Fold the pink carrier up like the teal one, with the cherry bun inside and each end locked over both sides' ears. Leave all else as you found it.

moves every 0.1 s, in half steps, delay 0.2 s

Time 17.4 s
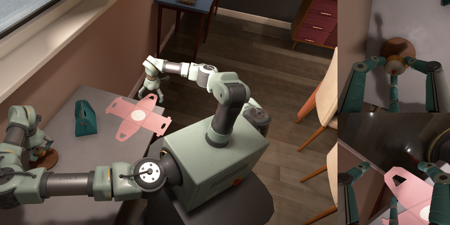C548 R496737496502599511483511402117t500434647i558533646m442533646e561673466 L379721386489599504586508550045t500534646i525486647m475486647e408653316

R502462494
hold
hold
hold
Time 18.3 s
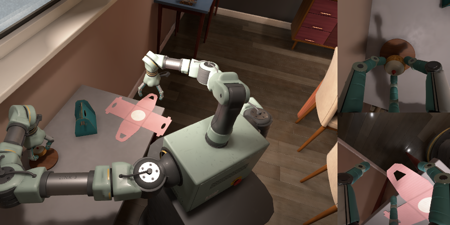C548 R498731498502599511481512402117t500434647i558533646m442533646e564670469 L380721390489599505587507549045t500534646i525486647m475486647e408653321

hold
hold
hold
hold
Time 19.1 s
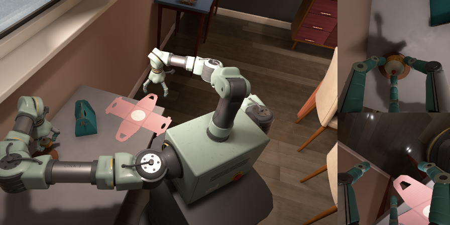C548 R503732504503599511479511403117t500434647i558533646m442533646e568670472 L382721398489599504588508547045t500534646i525486647m475486647e408653328

hold
hold
hold
R490494480492512502500t500504500i494497501m505497500 L530492500500498500500
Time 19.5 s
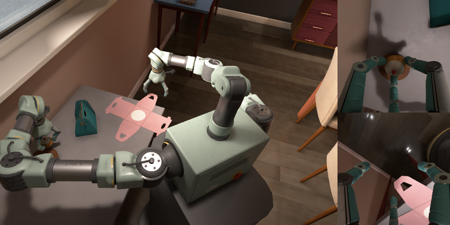C548 R503732503503599511479511403117t500434647i558533646m442533646e568670472 L382721398489599504588508547045t500534646i525486647m475486647e408653328

R475488458484522506500t500511500i488493501m511494500 L560488499500496500500
R467484442480530506500m511494500 L594482497500494500500
R469484444482528506500t500508500i490494500m511494500 L616478496500492500500
R481492462488520504500t500505500i496498500m505497500 L628476498500490500500
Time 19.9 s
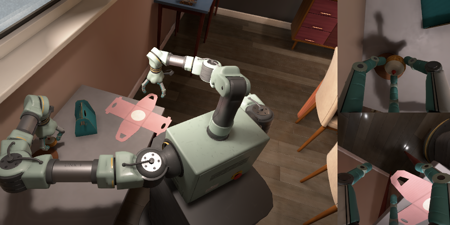C548 R499730497501600503467503406097t500443647i548528647m451528646e565670471 L392720398489599504587508549045t500534646i525486647m475486647e409653326

R492498480t500504500i496498500m504497500 L632478502500490500500
Rt500506500i497498500 L632482510500492500500
R500500498498500502500t500498500i496497500m505497500 L632486520500492498500
R502500498t500503500i491495499m509495499 L628490530500490498500
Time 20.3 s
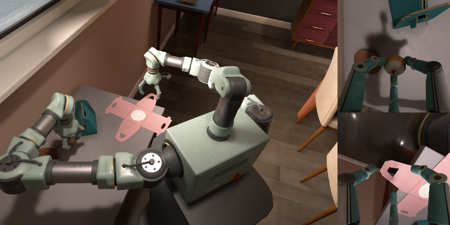C548 R496730492499600497459497409084t500449647i543525647m457524646e563671470 L416716398488599504584508554045t500534646i525486647m475486647e409652327

R502502498t500502500i499499500m502499500 L625494540500490498500
R502500498500502500500t500507499i496497499m504498499 L615498554500490500500e508492618
R502500498t500502500i504502500m496503501 L607506567500490498500e518494630
R502500496 L593512585500490498500e528506638
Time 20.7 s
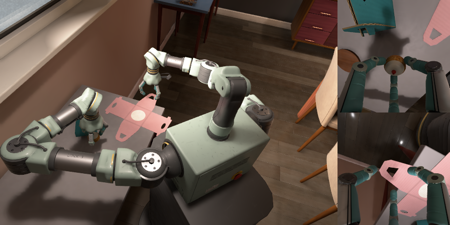C548 R495731492498600497459496409074t500452647i538522647m462522646e563671470 L439715406488599503580508559045t500534646i525486647m475486647e409650345

R502502496 L581520597500490498500
R502500496m498501500 L575520605500492500500
R502502496498502500500i501501500 L573522607500492500500
R502502496 L573522607500492500500
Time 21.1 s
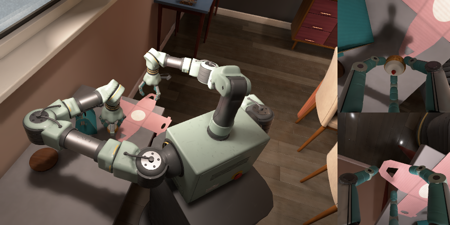C548 R495731492498600497458496409079t500452647i541523646m459524647e563672470 L456719423488599501576508564045t500534646i525486647m475486647e416652371

L573524607502490500500t500496499i491502497m509503497
R500500496 L571524605502490500500
R500500496 L567524601502492500500
R500500496500502502500 L555528583502494500500
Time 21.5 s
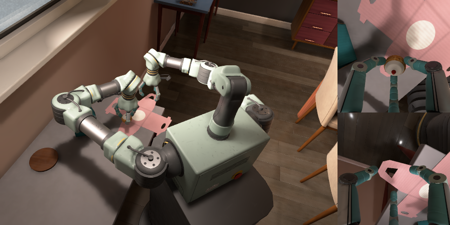C548 R495732491498600496457495410080t500452647i541524646m458524647e563672470 L469724444488599500572509569045t500534646i525486647m475486647e429656393

R502500496 L543534561502494500500
R502500496 L524536534
R500500494 L512532514
R500500496 L502524502
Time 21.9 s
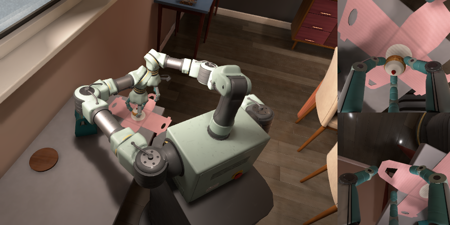C548 R495732491498600495457495410080t500452647i541524646m458524647e563673470 L478731457488599500570508571045t500534646i525486647m475486647e440661404

R500500496 L500516498
R500500496498502500500
hold
R502498498500500500500
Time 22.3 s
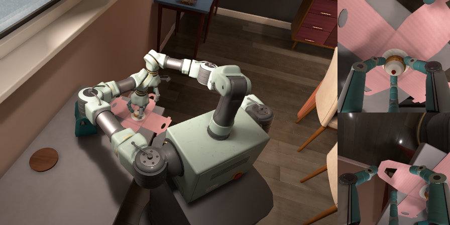C548 R495733491498600495456495410080t500452647i541524646m458524647e563673469 L479735458488599500569508571045t500534646i525486647m475486647e441663404

R502496498
hold
hold
hold
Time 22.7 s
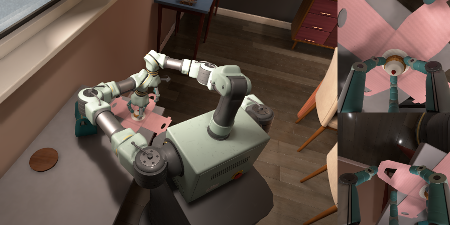C548 R495733491498600495456495410080t500452647i541524646m458524647e563673469 L479735458488599501570508571045t500534646i525486647m475486647e441663404

L500498498
R500496496
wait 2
R502498498 L500496496
hold
L500496498t500498500i496502499m505501499
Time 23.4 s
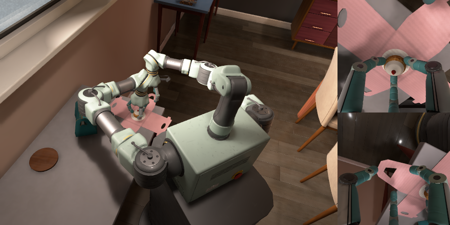C548 R494733490498600495456495410080t500452647i541524646m458524647e562673469 L478735458488599501570508571045t500534646i525486647m475486647e441663404

Lt500501500i499500500m501500500
L502494498t500501500i501499500m499499500
L502492498t500503500i502498500m498499500
L502490498t500504500i503498500m497498500
L500486498t500508500i510494499m490494499
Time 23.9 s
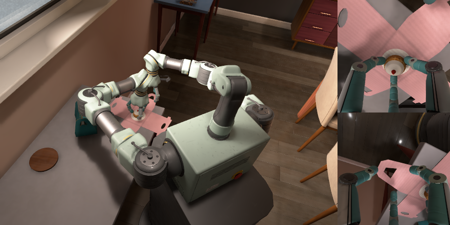C548 R494733491498600495456495410080t500452647i541524646m458524647e562673469 L478734458488599501570508571048t500535646i526485647m473485647e440663404

L500476498
L500464498t500503501i508496500
L502454498t500501500
L502450498
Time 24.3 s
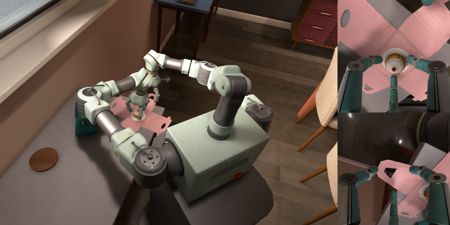C548 R494733491498600495456495410080t500452647i541524646m458524647e563673469 L478731457488599501570508571066t500543646i535480646m465480646e440660404

L502458498
hold
L500492498
hold
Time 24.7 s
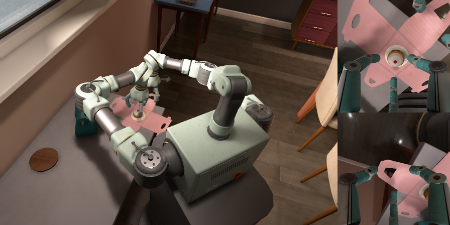C548 R494733490498600495456495410080t500452647i541524646m458524647e563673469 L478723458488599501570508571070t500543646i537479647m463479646e440655404

hold
L488494468502510498500t500496501i496502500m503502501
L471492436506522494500t500489501i489506500m510506501
L455492405510534490500t500488500m510506500e413512405
L448498391510540488500t500487500i489506500m511506500
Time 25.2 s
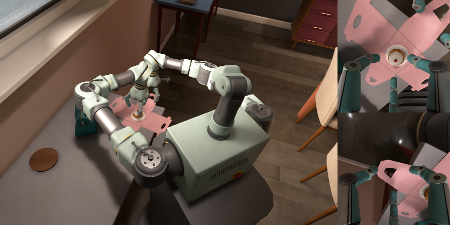C548 R495733491498600495456494410080t500452647i541524646m458524647e562673469 L477723455489599502572507569066t500541647i536480647m464480647e435655399

L446512385510542488500t500487500i489506500m511506500
L446524387510540490500t500488500i489506500m511506500
L451536393510538490500t500496499i497502499m503502499
L455540403508534490500t500495498i493504497m507504497
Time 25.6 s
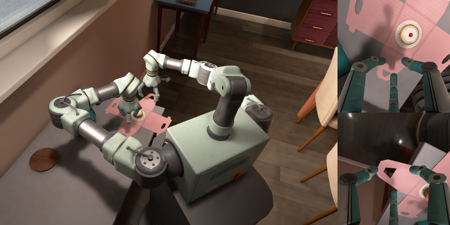C548 R494733490498600495456495410080t500452647i541524646m458524647e562673469 L467724435498599510588497548034t500524647i522487647m478487647e418659375

L467536426506526492500t500496500i496502500m504502500
L479528450502518496500t500498499i497502499m503502499
L492516476t500496499i495503498m505503498
Lt500499501i499501501m501501501
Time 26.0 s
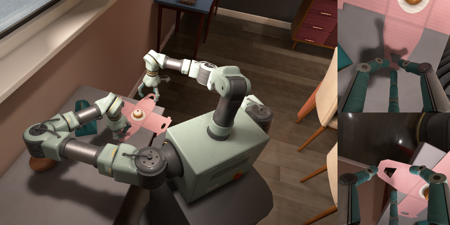C548 R494733490498600495456495410080t500452647i541524646m458524647e562673469 L459731418507599515595489529020t500518646i515491646m484491646e411663355

L502498500500500500500t500499500i499501500m501501500
Lt500497498i496502498m504502498
Lt500500501i501499501m500500501
Lt500501501
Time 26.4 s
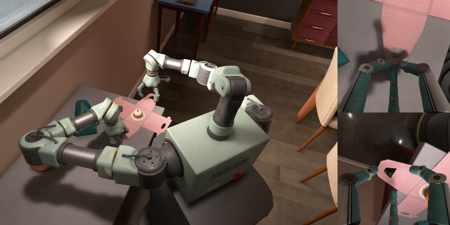C548 R494733491498600495456495410080t500452647i541524646m458524647e562673469 L458733416507599515596489526015t500516646i513492646m486492646e410664353

hold
L504498500
hold
L504498500
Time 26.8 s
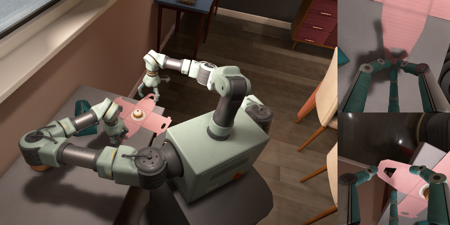C548 R494733490498600495456495410080t500452647i541524646m458524647e562673469 L458733416507599515596489526017t500516646i514492647m486492647e410664353

hold
hold
R504506500 L502506500502500500500
R504516500 L502516500504500498500
R504520498 L502518500504500498500
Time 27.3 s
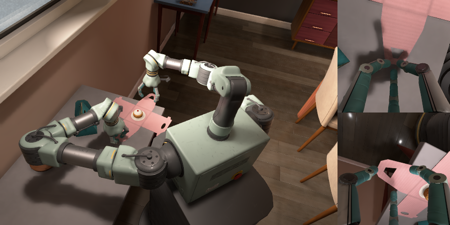C548 R494733490498600495456495410080t500452647i541524646m458524647e562674469 L458733416507599515596489526017t500516646i514492647m486492647e410664353

R504514496 L504512500504500498500
R502506492 L506504504
R500500490 L506500508
R498496488 L508498512502500500500
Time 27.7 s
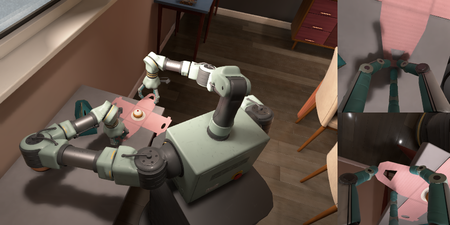C548 R494737490498600495456495410080t500452647i541524646m458524647e562676469 L458737417509598517596487526017t500516646i514492647m486492647e410666352

R496496488 L508496510m499499500
R498494490 L506496508504500500500
R500492492496498502500 L504494504
R502486496494498504500 L504490502
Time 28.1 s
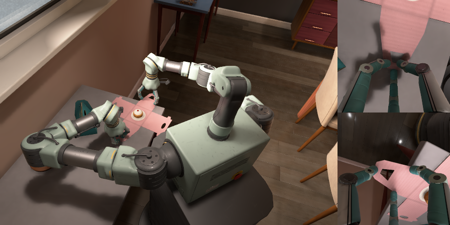C548 R494737489498600495456495410081t500451647i541524646m458524647e562676469 L459736419509598518596486526018t500516646i514492647m485491647e411666354

R502480498492500504500t500504499 L504484502m502502499
R502470498490500504500 L504474502m503503499
R504460498486500506500t500505499 L504466504m504503498
R502446496486500508500 L506452506m505504498
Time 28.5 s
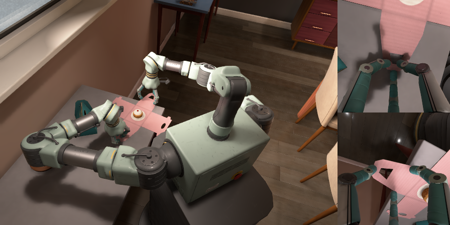C548 R493734488496600492457491410082t500449647i541524646m458524647e562674469 L459735419509598519596486526020t500516646i514492647m482489648e411665354

R500436490486500506500t500506500 L508442512m506505497
R496428480488500504500t500506500 L512432520m507505497
R490426472492500504500t500507500 L516428530
R485430460 L521430540m508506497
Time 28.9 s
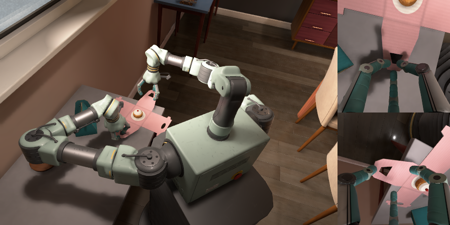C548 R493724487492598483458481411082t500450646i541524646m458524647e563669470 L460726420509598519596486526020t500516646i514492647m482489648e411660356

R481436454t500507500 L525436548m508506496
R479448448 L527446552m509507496
R479458448 L527456552502500498500m509507496
R483470456 L523470544
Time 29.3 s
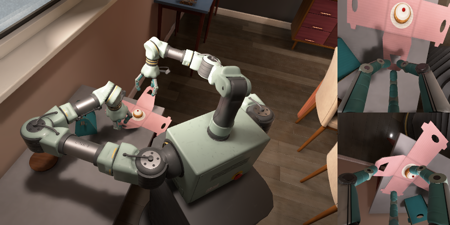C548 R490711480491598482458479412080t500452647i541524646m458524647e562662471 L463713427509598519596486526018t500516646i514492647m484490647e413654364

R488478468 L516478530
R496478486 L508478512m501500501
R508474498498502500500 L496472500m499498502
R532476492502512500500t500498500e528502512 L474474504496496500500m496496503
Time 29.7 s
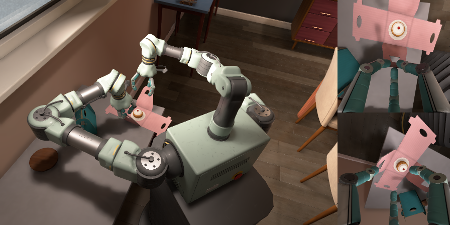C548 R486706473491598481458479412078t500455647i541524646m458524647e560660470 L467708435510598519596485526012t500516646i514492647m492497643e415651370

R558486473504522498500t500496500e550524519 L450486523490490498500m495496502
R573510449508532496500t500496500e566544521 L435508547484484496500
R577528435508538494500 L429524567482482496500
R575552423510540494500 L431546575482482496500
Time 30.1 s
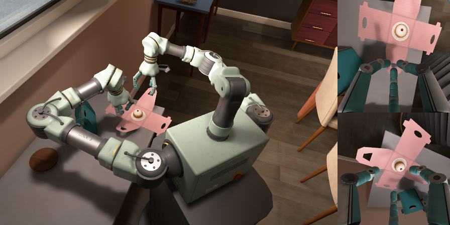C548 R493702470490598484450481416079t500454647i541524646m458524647e568663473 L460705437510598516594485530015t500516646i514492647m488493646e416649370

R569562419510538494500t500499500 L435556579482482496500
R565570419510538494500 L439564579482482496500
R559574423508540494500e526556494 L443570575482482496500
R551574433508538494500e520552492 L453570563484482498500
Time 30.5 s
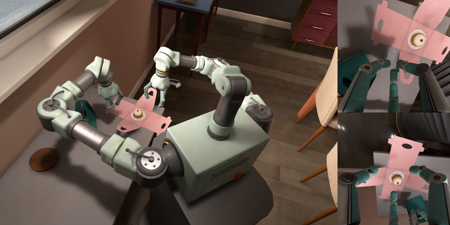C548 R506713456491599493429489430080t500452646i541524646m458524647e578675474 L447714452512599504589487543016t500516646i514492647m486492646e422653383

R543570443508534494500e510538492 L461568555486484498500
R535562456506528496500e508532492 L471560540488488498500
R524554470504520496500e508528494 L480552526492492498500
R514538482 L490534512
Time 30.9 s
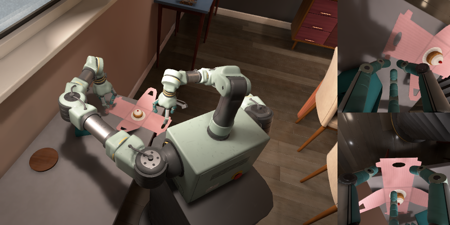C548 R515727444494600501414495449080t500452646i541524646m458524647e581683472 L438727464515599495584490554017t500516646i514492647m486492646e434660398

R506516492500504500500 L496516504500498502500
R502502496
L502498496
hold
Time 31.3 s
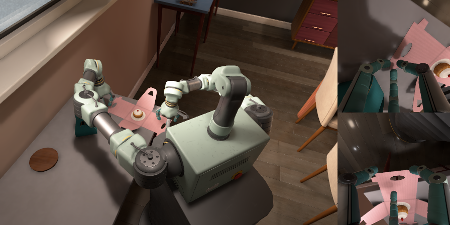C548 R518733441495600502411496455080t500452646i541524646m458524647e582686471 L436733467516598492582491556017t500516646i514492647m486492646e438663402

hold
hold
R502498498
hold
R502500498
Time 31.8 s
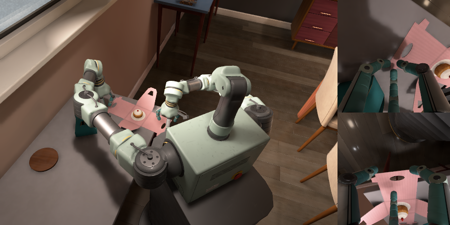C548 R518733441495600502411496455080t500452646i541524646m458524647e582686471 L436733467515599493582492556017t500516646i514492647m486492646e437663401

hold
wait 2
R500506500502500498500 L502506496498500498500
R500514500504500496500 L502514496498498496500
R500516500 L504518496498500496500
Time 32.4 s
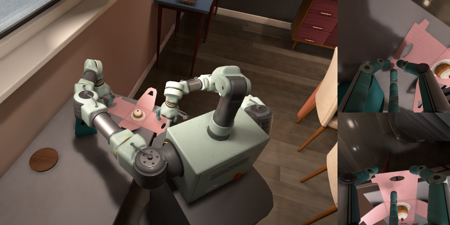C548 R518734441495600502411496455080t500452646i541524646m458524647e582686471 L436733467515599493582492556017t500516646i514492647m486492646e438663402

R498512500 L504512496500500496500
R496506502 L508504494500500498500
R492500502 L512500492
R490496502 L514500490
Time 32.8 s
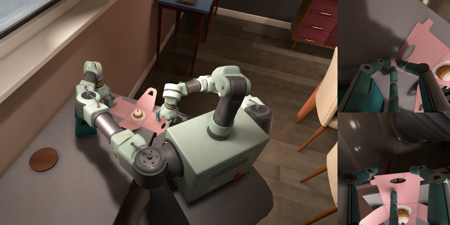C548 R517737442497600504411499455080t500452646i541524646m458524647e581687471 L436736467518598492582490557016t500516646i514492646m486492646e439665403

R490496502 L512498492498500498500i501500500
R494494502502500502500 L510496492
R498492502502500504500 L508496494498500496500
R500488500504500508500i498502500 L508492494
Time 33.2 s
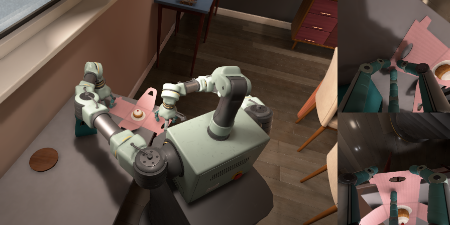C548 R516737442497600504411499455081t500452646i543523646m458524647e580687471 L438736466518598491581490557017t500516646i515491647m486492646e438665402

R500484500504500508500i497502500 L506486496i498501500
R500478498504502508500i496503500 L506478496i497502499
R500470498504504506500i495503500 L506470494i495503498
R500464500502504506500 L508458494i494503498
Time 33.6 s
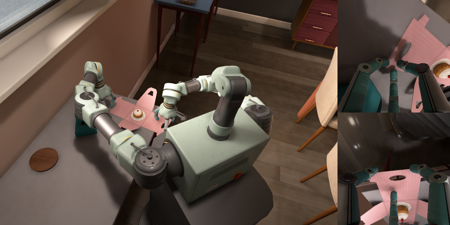C548 R515735443493600506411496454081t500452646i544523647m458524647e581686471 L438735466520598491581489557019t500516646i518490648m486492646e438664402

R496458502498504504500i494503500 L512448492i493503498
R492454506496504502500 L520440490i492504497
R488454508494504500500i494503500 L526438486
R484454510492504502500i494504500 L532440484502500496500i492505496
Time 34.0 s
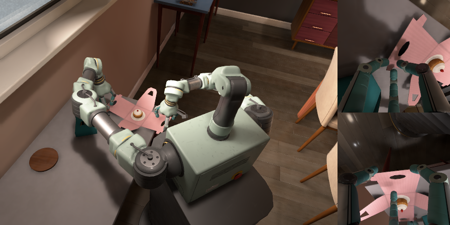C548 R515729443490599506410494456081t500452646i544523647m458524647e581682472 L439727465520598491581489557019t500516646i518490648m486492646e435659400

R480458510490504502500i493504500 L538442479504500494500i491505496
R474458514490502502500 L544446475506500492500
R470460516488500502500 L552452471508498492500
R466464518488500504500i494503500 L556460469510498488500i492505497
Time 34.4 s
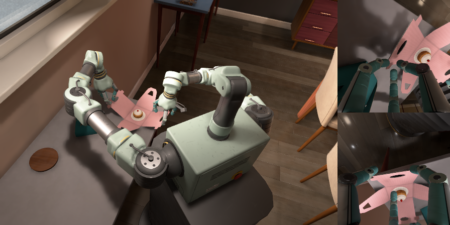C548 R512720445489599501410491458080t500452646i542524647m458524647e579678473 L444716462521598493581487557018t500516646i516490647m486492646e431652395

R462468519488498506500 L558468467512498486500
R460472521492496506500 L558478467514498484500
R458474521494492508500 L554484469514498482500i500500501
R456476519498488508500i496501500 L546488471514498482500i503499502
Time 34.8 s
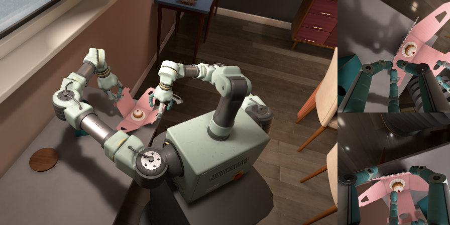C548 R505714448487599493411485457080t500452646i540525647m458524647e576676473 L454708457528596500579477556011t500516646i508496643m486492646e424652386

R456476519500484510500 L540492473514498482500i505497503
R458476519502478516500i498499500 L534496478514498482500i506497503
R460480517504476522500 L528498482514498482500i506496503
R460486519504480526500i500499500 L520500486514498484500i506495503
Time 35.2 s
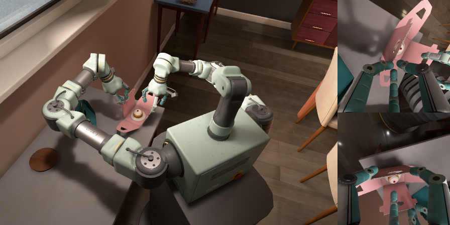C548 R497709452482598489416479450079t500452646i538526647m458524647e572673473 L463706452538592510575463555012t500516646i509496644m486492646e419657378

R460494519506486526500i500499500 L512500490514498486500i506495503
R458500521506496526500i502499500 L506500492514498488500i506495503
R456504523506506524500i503499500 L502502494514498488500i506495503
R456512523504512512500 L500502496514496490500i506495503
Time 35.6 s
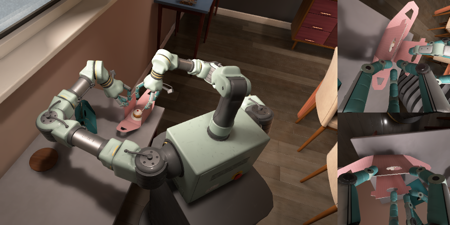C548 R488707456468594490427469439079t500452646i538525647m458524647e572676472 L466705450547586518570451552014t500516646i512494645m486492646e416662372

R460516521502514496500 L500502496512496492500
R468520518498514474500 L500502496510498494500i506494503
R480520516495512458500 L500504498510498496500i506494503
R492520508493506456500 L500504498508498498500i506494503
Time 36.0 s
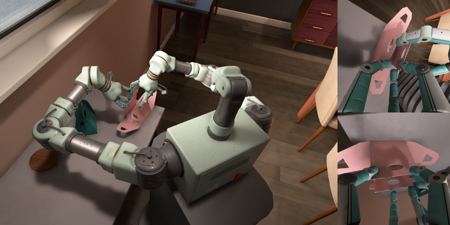C548 R480710460464593494424467444080t500452646i541524647m458524647e565677470 L466705450552581526566442548015t500516646i513493646m486492646e414666367

R500522502493502462500 L502502498506498498500i506494504
R506526498494500474500 L504494498504500498500i506493504
R508524498496500484500 L504486498
R510522496498498492500 L494476488498500502500i505493503
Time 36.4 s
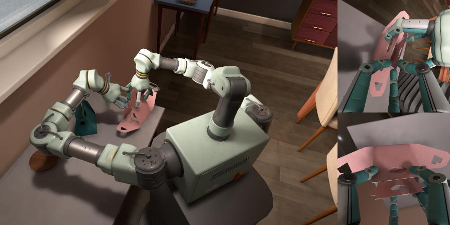C548 R478715462490599491416486448080t500452646i541524647m458524647e553669466 L466705449554579531564438546016t500516646i515493646m486492646e414668364

R512518494 L482470472494498506500
R514514494 L469472444488494514500i498501499
R514512494 L463482425484486520500i496505497
R512512494m501499500 L471504422480460518500i495505497
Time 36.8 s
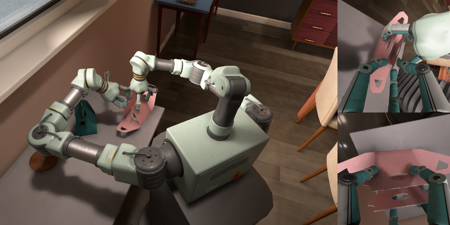C548 R480719461495599489415490448081t500452646i541524647m458525647e553670466 L463701446552580530565441548021t500516646i519486650m486492646e412663360

R512512494500498502500 L485524430478432514500
R510510496 L497538442478414508500
R508506498 L501544450480410506500
R506504498m502499500 L499548454484428504500
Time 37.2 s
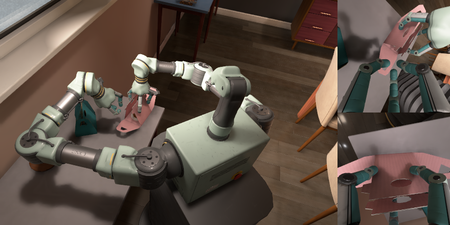C548 R482722460495599489416490447081t500452646i541524647m458524647e555673466 L457703432533589531552455573017t500516646i515491647m486492646e409661349

R506502498 L495550458488452504500
L491548462492476502500
L492542468494492502500
L494526480
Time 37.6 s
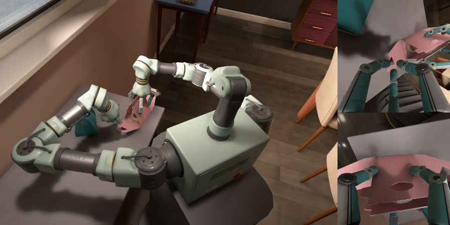C548 R482723460494599489416489447081t500452646i541524647m458524647e556673467 L456713424516593533518464592017t500516646i514491647m486492646e409664344

hold
L502498498
hold
hold
